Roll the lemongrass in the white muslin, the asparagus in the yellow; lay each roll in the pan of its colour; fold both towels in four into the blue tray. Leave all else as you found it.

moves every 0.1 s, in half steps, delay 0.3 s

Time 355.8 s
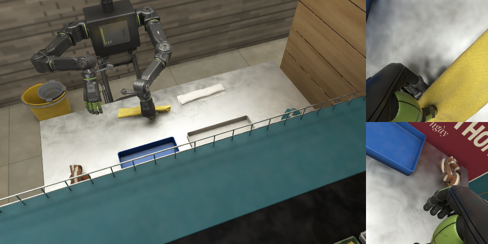C550 R387779515500600508512508401057t514511624i521583625m504583625r487583622l472586609e315748564 L443818538516580558502441581007t515464624i521442626m504443625r488443622l472446609e465765600

Lt501488496i499507498m500503499
L503496504
hold
Lt500492497i500506498m501502499
L501498503
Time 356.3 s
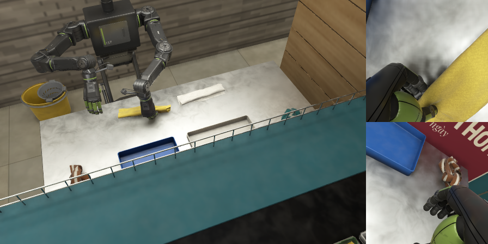C550 R387779515500600508512508401057t514511624i521583625m504583625r487583622l472586609e315748564 L443818538516580558502441581007t516464625i521442626m504443625r488443622l472446609e465765600

Lt500492498
hold
hold
Lt500490497
Lt500489497i500507498
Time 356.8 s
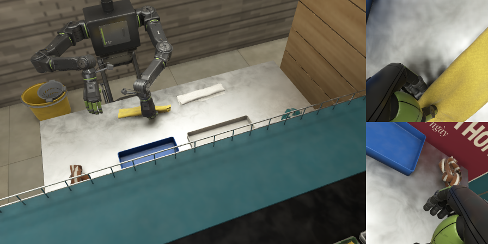C550 R387779515500600508512508401057t514511624i521583625m504583625r487583622l472586609e315748564 L443818538516580558502441581007t515464625i521442626m504443625r488443622l472446609e465765600

L501496503498500499500t500490497i500506498r500501500l500499500
L501496503496500500500t500495499i500503499m500501500r500500499l500497500
L502496501493500501500t500501499i500498499m500498500r500497500l500494500
L502496501490500502500t500501500i500499500m499500500r500499500
L502496501488500501500t499505500i500495500m499495500r500494500l501493500
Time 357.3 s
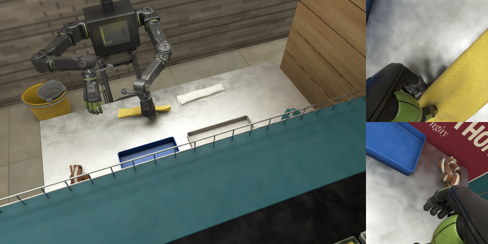C550 R387779515500600509512508401057t514511624i521583625m504583625r487583622l472586609e315748564 L443818538517580557502442581007t515464625i521442626m504442625r488443622l472446609e465765600

L503496499486498502500t499503500i500498500m500498500r500498500l500496500
L501496498486498502500t500505500i500495500m500495500r500495500l500494500
L503496499486498502500t500501500i499499500m500499500r500499500l500498500
L501496498487500502500t500504500i500496500m500496500r500495500l500495500
L503496499487500502500t500501500i500501500m500499500r500499500l500499500
